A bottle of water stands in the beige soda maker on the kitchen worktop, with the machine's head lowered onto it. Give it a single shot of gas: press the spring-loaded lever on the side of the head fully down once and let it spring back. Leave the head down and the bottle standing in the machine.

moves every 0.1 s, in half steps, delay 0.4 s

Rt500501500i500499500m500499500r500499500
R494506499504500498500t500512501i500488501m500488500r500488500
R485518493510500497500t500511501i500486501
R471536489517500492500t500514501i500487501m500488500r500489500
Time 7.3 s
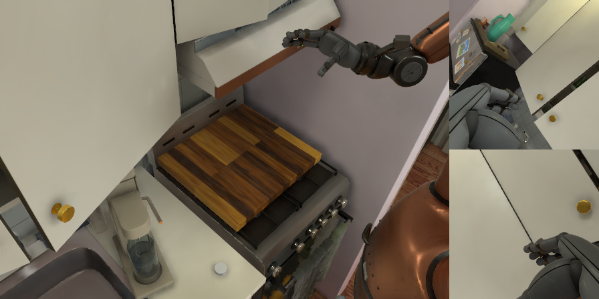C546 R538602417418500442445472578081t513490603i518589604m503590605r489590602e651569435 L527622299448491585585486551080t513510603i518411604m503411605r489410602e610568304

R455552486525500490500t500512500i500489500m500488500r500489500
R444564485531500487500t500512500i500490500m500488500r500488500
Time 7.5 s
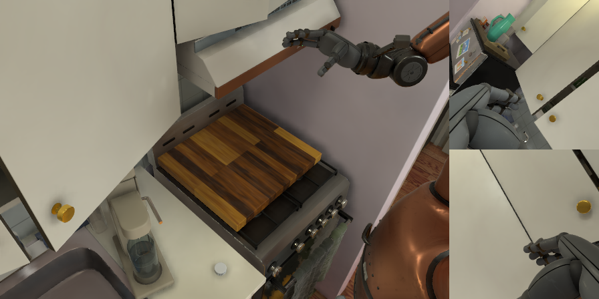C546 R537603416418502442444471578075t513496604i518582605m503584605r489584602e651569435 L527622299448491585585486551080t513510603i518411604m503411605r489410602e610568304

R442570485533500487500t500504500i500499500m500499500r500493500
R443572487535498487500t501514498i500493499m500496499r500495500
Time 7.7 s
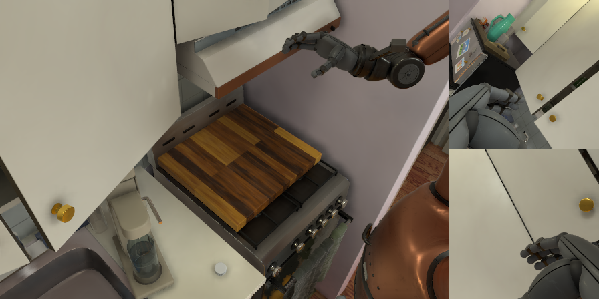C546 R535606415418507442444468576063t513501605i518576606m503578605r490578602e646569435 L527622299448491585585486551080t513510603i518411604m503411605r489410602e610568304

R443574487537498486500t500503500i500497500m500498500 L502498500
R445574487537500484500t501513498i500490499m500493499
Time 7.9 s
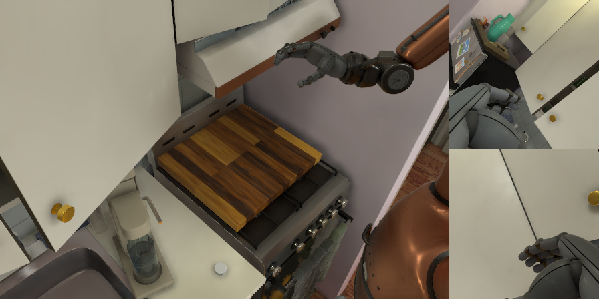C546 R529613414419517444442462572049t513508605i518569606m503571605r490571602e638569434 L527622299448491585585486551080t513510603i518411604m503411605r489410602e610568304

R447572487535500487500t500497500i500501500m500497500
R446572485535498487500i500502500
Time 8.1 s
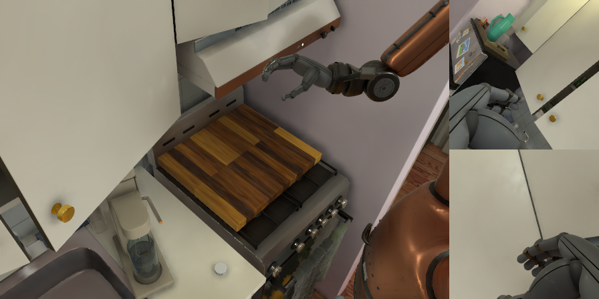C546 R521623412421531447439455565041t513515604i518567605m503570605r490568602e629571434 L526622299448491585585486551080t513510603i518411604m503411605r489410602e610568304

R446574483535498487500
R446576483535498487500
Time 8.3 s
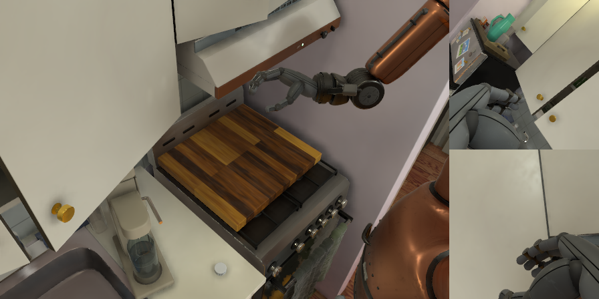C546 R515632411423542452436450558033t513519604i518562605m503566605r490567602e621573432 L527622299448491585585486551080t513510603i518411604m503411605r489410602e610568304

R446576481535498487500e430532458
R448576481535498487500e433536452
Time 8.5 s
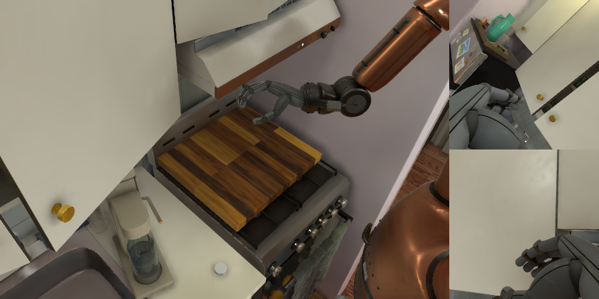C546 R511638410425549456434447553036t513517604i518564605m503565605r490567602e613575430 L527622299448491585585486551080t513510603i518411604m503411605r489410602e610568304

R450576479535498487500e437540450
R450576481535498487500e439544450
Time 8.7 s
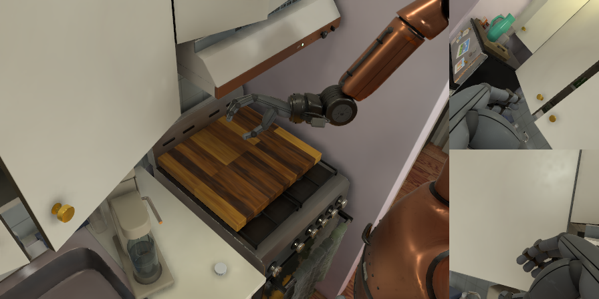C546 R505647408428558462431444545039t513514604i518565605m503565605r490567602e605579427 L527622299448491585585486551080t513510603i518411604m503411605r489410602e610568304

R448576481535498487500e443548445
R448576483535498489500e446554441
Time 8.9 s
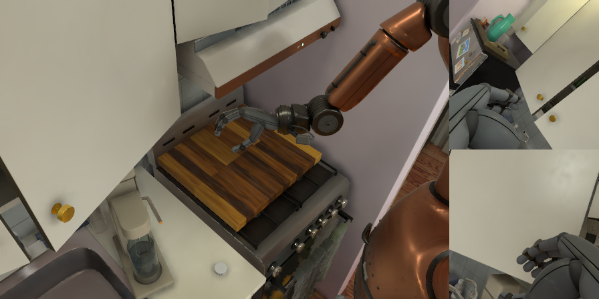C546 R498657406432568471427442535039t513514604i518566605m503565605r490567602e597583422 L527622299448491585585486551080t513510603i518411604m503411605r489410602e610568304

R448576483537498488500
R448574485537498488500
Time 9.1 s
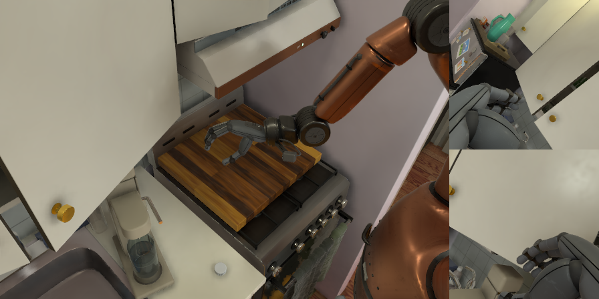C546 R492666404436574480423441526039t513514604i518566605m503565605r490567602e591587417 L527622299448491585585486551080t513510603i518411604m503411605r489410602e610568304

R447574487537498488500
R447572491535498489500
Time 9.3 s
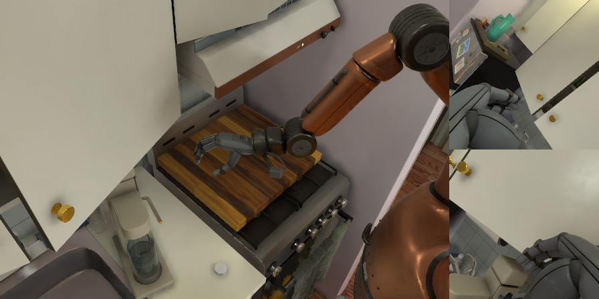C546 R488673403439578487421442520039t513514604i518566605m503565605r490567602e585593410 L527622299448491585585486551080t513510603i518411604m503411605r489410602e610568304

R445568495535498491500
R450560499533496491500
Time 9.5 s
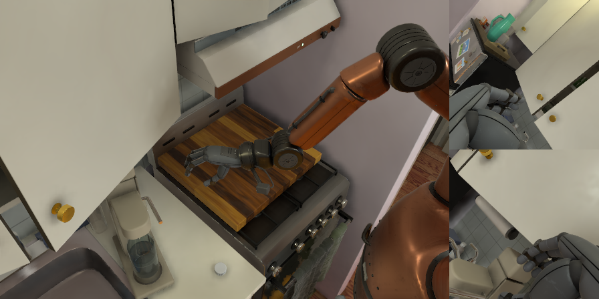C546 R483681402443582498419443511039t513514604i518566605m503565605r490567602e580600404 L527622299448491585585486551080t513510603i518411604m503411605r489410602e611568304

R456550500529496491500
R466536501522498494500
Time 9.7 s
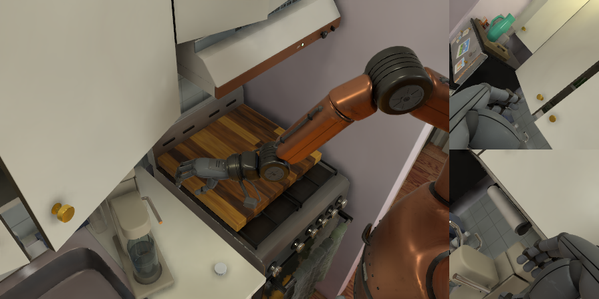C546 R477689401446584509416446503039t513514604i518566605m503565605r490567602e575608397 L527622299448491585585486551080t513510603i518411604m503411605r489410602e611568304

R478524500514498497500
R488512501508498499500
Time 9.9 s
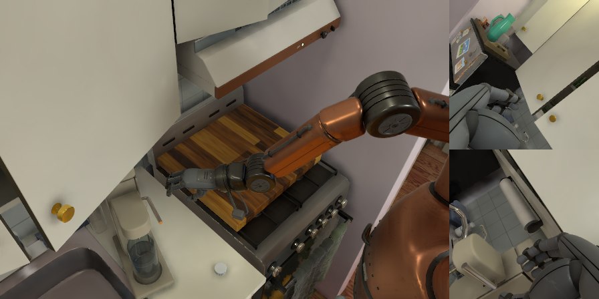C546 R471696401449584519414449495039t513514604i518566605m503565605r490567602e572617392 L527622299448491585585486551080t513510603i518411604m503411605r489410602e611568304

hold
hold
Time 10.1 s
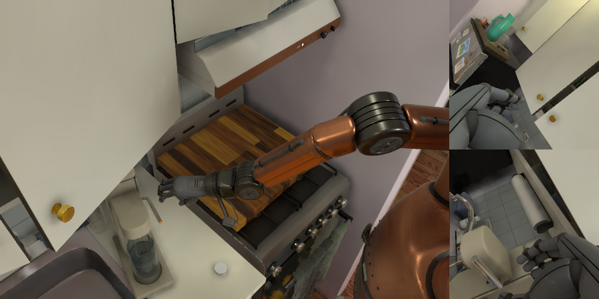C546 R467701401451583526413452489039t513514604i518566605m503565605r490567602e571625389 L527622299448491585585486551080t513510603i518411604m503411605r489410602e611568304

R502498500500500500500
hold
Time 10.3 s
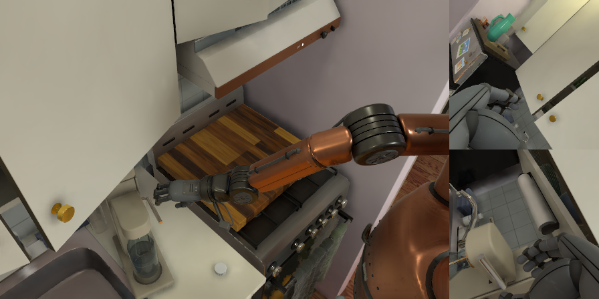C546 R466702401451583528413453487039t513514604i518566605m503565605r490567602e570628388 L527622299448491585585486551080t513510603i518411604m503411605r489410602e611568304

R501510494
R500524484
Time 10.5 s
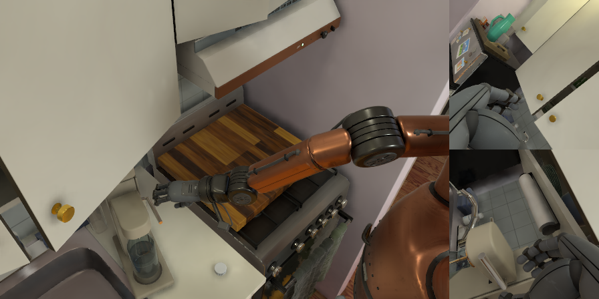C546 R466702401451583528413453487039t513514604i518566605m503565605r490567602e570628388 L527622299448491585585486551080t513510603i518411604m503411605r489410602e610568304

R500536480
R501542486
R501542494
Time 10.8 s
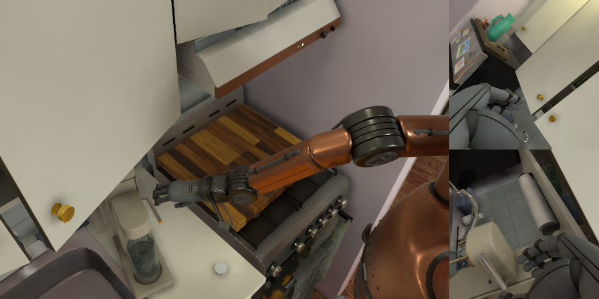C546 R466702401451583528413453487039t513514604i518566605m503565605r490567602e570628388 L527622299448491585585486551080t513510603i518411604m503411605r489410602e610568304

R502538498
R504536498
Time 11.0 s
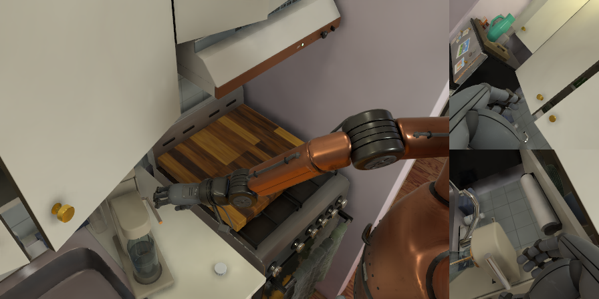C546 R466705399451583528413453487039t513514604i518566605m503565605r490567602e570632386 L527622299448491585585486551080t513510603i518411604m503411605r489410602e610568304

R504542500
R500542502i501497500
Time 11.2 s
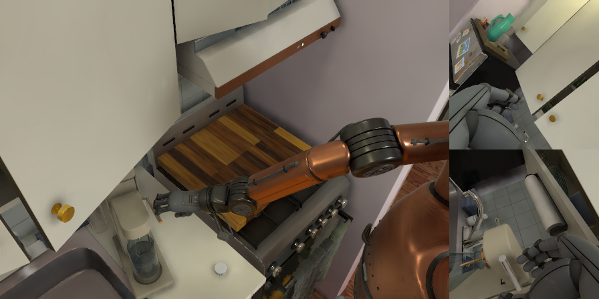C546 R466711398451583528413453487040t513514604i518566605m503565605r490567602e569636385 L527622299448491585585486551080t513510603i518411604m503411605r489410602e610568304

R499544506i501496500
R497542508i501494500
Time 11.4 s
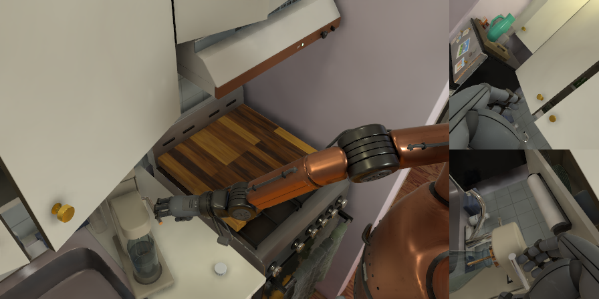C546 R466714397451582528413452487041t513514604i517568605m503565605r490567602e569638385 L527622299448491585585486551080t513510603i518411604m503411605r489410602e610568304

R497542510m500502501
R497538508i500493500
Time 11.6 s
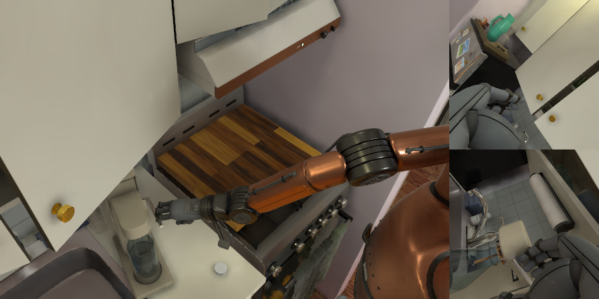C546 R466717397450582528413452487041t513514604i517569605m503565605r490567602e569642385 L527622299448491585585486551080t513510603i518411604m503411605r489410602e610568304

R499536508i500493500m501503502
R499532506i500492500m501504503
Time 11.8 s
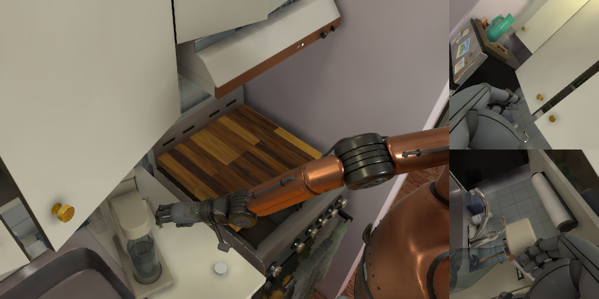C546 R466720398450582528414451487041t513514604i518569605m503564604r490567602e568645386 L527622299448491585585486551080t513510603i518411604m503411605r489410602e610568304

Ri500492500
Ri500491500m502505503
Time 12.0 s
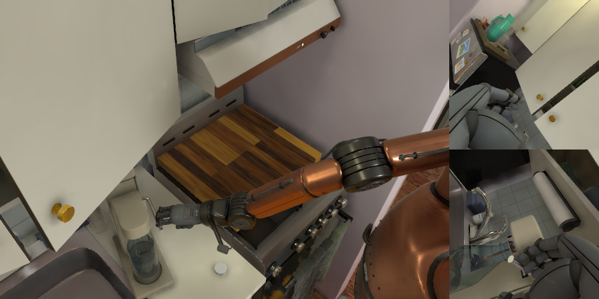C546 R465722398449582528414451487040t513514604i518569605m503563604r490567602e568647387 L527622299448491585585486551080t513510603i518411604m503411605r489410602e610568304

Ri499491499
Ri499491499m502506503
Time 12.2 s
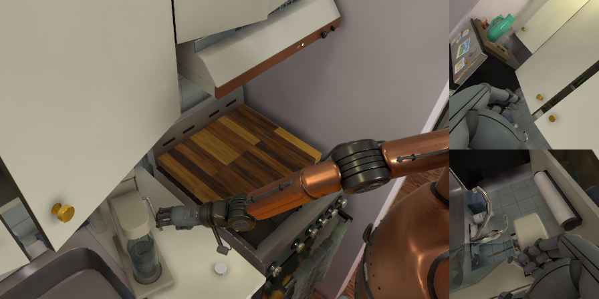C546 R465723399449581528414451487040t513514604i518569605m503563604r490567602e568649387 L527622299448491585585486551080t513510603i518411604m503411605r489410602e610568304

R498526504i499490499m502507503
R499532506i499490499
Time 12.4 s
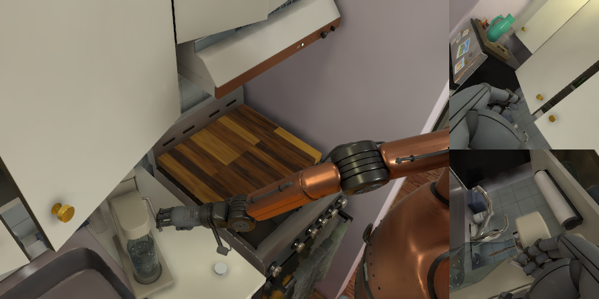C546 R465724399449581528414451487040t513514604i518568606m503563604r490567602e568649387 L527622299448491585585486551080t513510603i518411604m503411605r489410602e610568304

R499534506m502508503
R499534506i499489498m502509502
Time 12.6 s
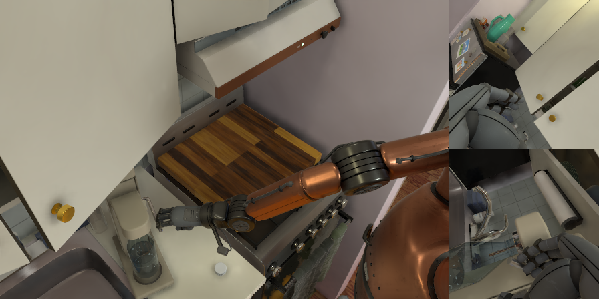C546 R465724399449581528414450487039t513514604i518568606m503563605r490567602e568649387 L527622299448491585585486551080t513510603i518411604m503411605r489410602e610568304

R499532506
Rm502510502
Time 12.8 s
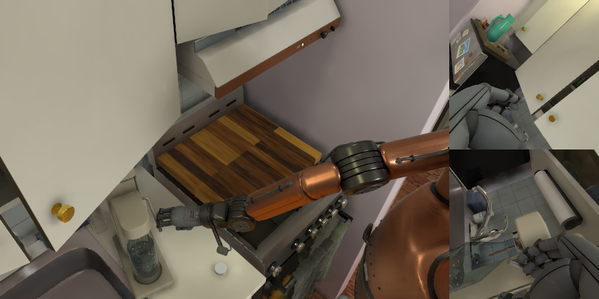C546 R465724399449581528414450487039t513514604i518568606m503563605r490567602e568650387 L528622299448491585585486551080t513510603i518411604m503411605r489410602e610568304

R498528504i499488499m503511503
Ri499487499m503511503
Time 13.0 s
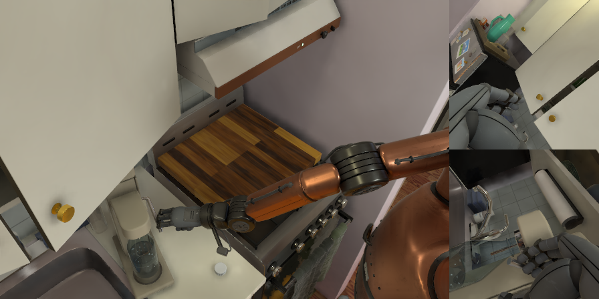C546 R465725399449581528414450487039t513514604i518568606m503563605r490567602e568651388 L528622299448491585585486551080t513510603i518411604m503411605r489410602e610568304

Rm503512503
R498514500i499486498
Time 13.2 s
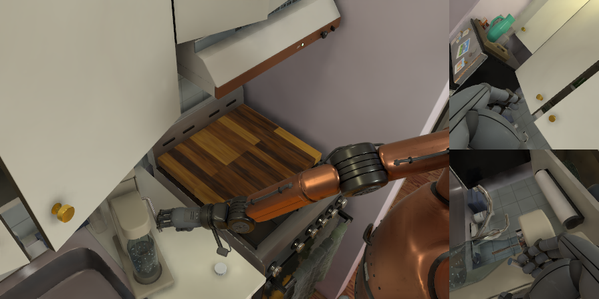C546 R465726399448581528414450487040t513514604i518568605m503563604r490567602e568651388 L528622299448491585585486551080t513510603i518411604m503411605r489410602e610568304

R501492494i499485498m503513503
R503462490
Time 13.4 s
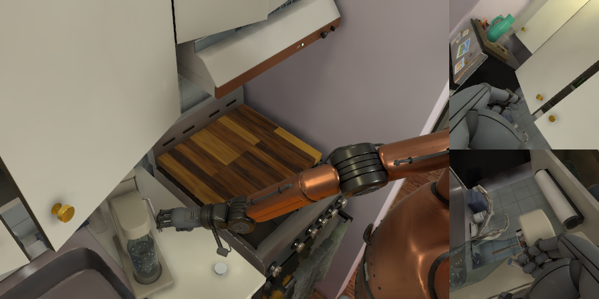C546 R465726399448581528415450487040t513514604i518568605m503563605r490567602e568652388 L528622299448491585585486551080t513510603i518411604m503411605r489410602e610568304

R501436490i499485498m502514503
R501430494i499486497m502515502
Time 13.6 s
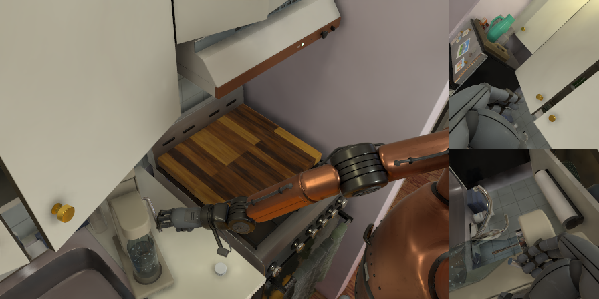C546 R465725399449581528414450487040t513514604i518568606m504563605r490567602e568651387 L528622299448491585585486551080t513510603i518411604m503411605r489410602e610568304

R506440499
R508462501i501494499m498495499
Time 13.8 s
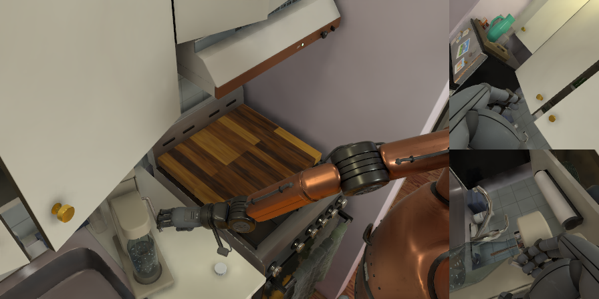C546 R466720397449582528414451487039t513514604i518567605m504563605r490567602e568645386 L527622299448491585585486551080t513510603i518411604m503411605r489410602e610568304

Ri501501500m497490498
R504494500i501509502m498490498
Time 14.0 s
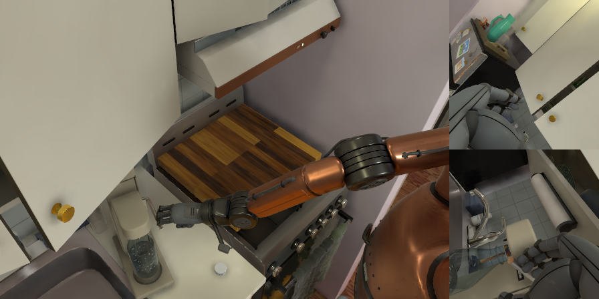C546 R466714396450582528414451487040t513514604i517561605m505571607r490567602e569637385 L527622299448491585585486551080t513510603i518411604m503411605r489410602e610568304

Ri500511502
hold
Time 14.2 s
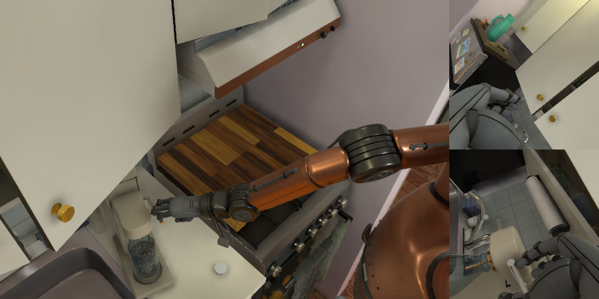C546 R466708397451583528413453487039t513514604i517554603m506576607r490566602e570632384 L526622299448491585585486551080t513510603i518411604m503411605r489410602e610568304

hold
R514478499t500489500i500512500m500510500r500510500
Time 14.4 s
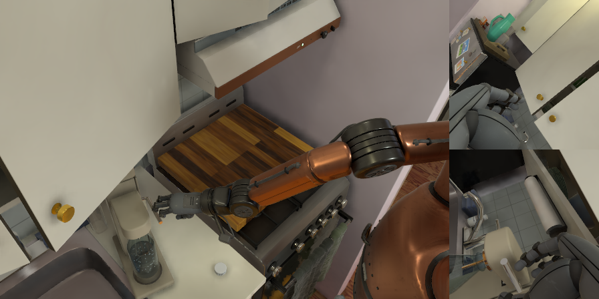C546 R467708397451583528413453487036t513514604i517555603m504569606r490566602e570632384 L527622299448491585585486551080t513510603i518411604m503411605r489410602e610568304

R532458499t500481501i500523500m500520501r500520500
R558448501t500480500i500522499m500520500
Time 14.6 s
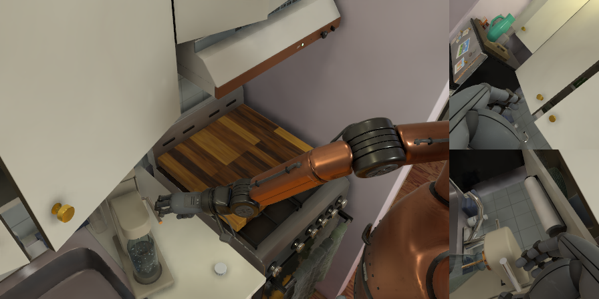C546 R467707397451583528413453487039t513514604i517563605m504566605r490566602e570632384 L527622299448491585585486551080t513510603i518411604m503411605r489410602e611568304

R578452501t500484498m500515499r500512499e535414487
R574466501t500492498i500504499r500507499e533432485
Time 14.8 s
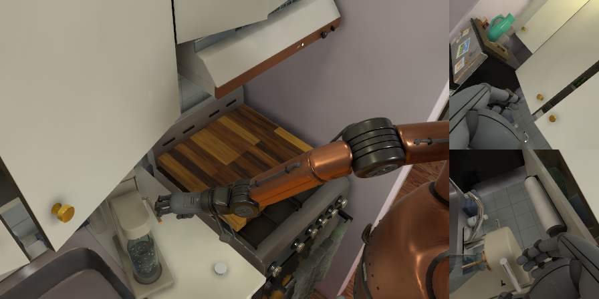C546 R468706397451583528413453487043t513512604i517567605m504568605r490568603e571629384 L526622299448491585585486551080t513510603i518411604m503411605r489410602e611568304

R558482501
R532494501
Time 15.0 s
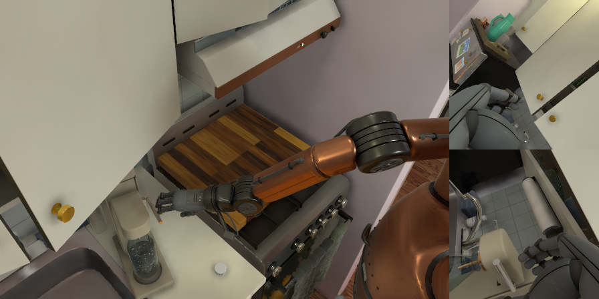C546 R471702397451583528413453487067t513501605i517581606m504579606r489580603e573621383 L526622299448491585585486551080t513510603i518411604m503411605r489410602e610568304

hold
hold
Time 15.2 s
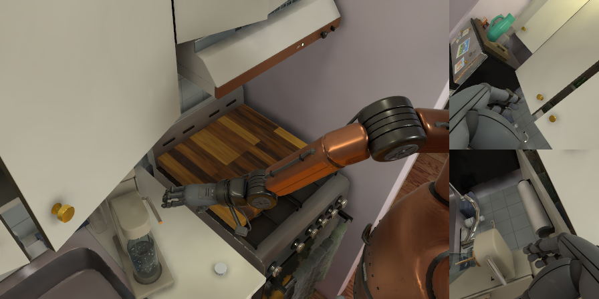C546 R480697396451583528413453487081t513492604i517588605m504588605r489586602e577613382 L527622299448491585585486551080t513510603i518411604m503411605r489410602e610568304

hold
hold
